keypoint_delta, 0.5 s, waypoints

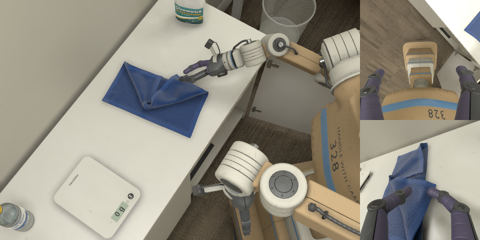R -17 1213 637, -86 51 -2, 28 50 82, 28, tips 0 -23 146, 0 22 146. L 96 885 176, 7 100 1, -20 0 98, 126, tips 0 75 146, 0 -74 147. Camera 1996, -3 93 37, 100 3 0

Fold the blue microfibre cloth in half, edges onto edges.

R521527486498499498501502506t500499500i500500500 L501500500498498501498500501
